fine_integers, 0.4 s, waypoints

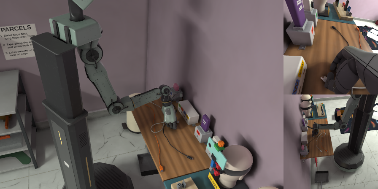R 494 -311 5, 40 -11 -91, -77 -58 -26, 1, tips 22 40 128, 24 69 130, 8 52 88, -13 48 78. Base. Camera -644 -1002 1244, 60 53 -60, 67 -74 2
49433,-31128,546,-26475,13869,-6270,120,2244,4046,12750,2445,6931,12957,814,5223,8827,-1346,4833,7843,0,0,0

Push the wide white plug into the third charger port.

53318,-28074,543,-26497,13864,-6250,241,2233,4091,12898,2425,7253,13080,812,5203,9003,-1347,4827,7907,-2,0,1
